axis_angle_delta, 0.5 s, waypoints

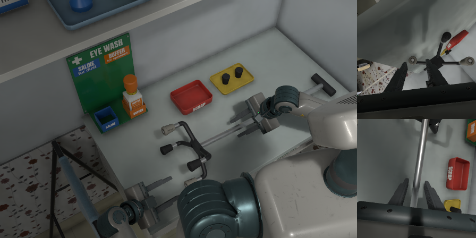R 543 -14 49, 28 41 -87, 86 29 41, 46. L 349 268 53, 49 -73 -49, 85 26 46, 55. Base. Camera -206 353 1227, 57 -11 -81, -19 -98 0

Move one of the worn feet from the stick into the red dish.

right position: 0.3 0.4 -0.9; rotation: 0.20 -0.98 -0.02 0.5; gripper: 0.6
left position: 0.0 0.0 0.0
base: 0.0 0.0 0.0
